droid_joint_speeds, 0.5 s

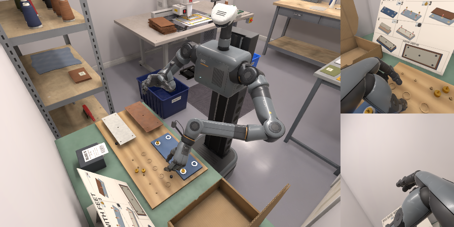R joints 19 37 -34 133 -25 -32 135, 517 -4 359, 40 92 4, 85 -39 37, 96, tips 17 -13 122, 29 106 123, 6 107 125, -18 107 121. L joints 35 59 -48 115 22 -71 122, 642 192 85, 38 -41 -83, -68 -73 5, 18, tips 17 -23 124, 26 -70 125, 6 -44 75, -13 -41 66. Torso joints 633. Base. Camera 997 610 884, -50 -56 -66, -74 67 -1

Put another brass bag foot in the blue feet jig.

[0.00, 0.00, 0.00, 0.00, 0.00, 0.00, 0.00, 0.00, 0.000, 0.000, 0.000, 0.000, 0.000, 0.000, 0.000, 0.000, 0.000, 0.000, 0.000, 0.000, 0.29, -0.08, -0.09, -0.36, 0.49, 0.44, -0.83, 0.81, 0.000, 0.000, 0.000, 0.000, 0.000, 0.000, 0.000, 0.000, 0.000, 0.000, 0.000, 0.000, 0.000, 0.000, 0.000, 0.000]
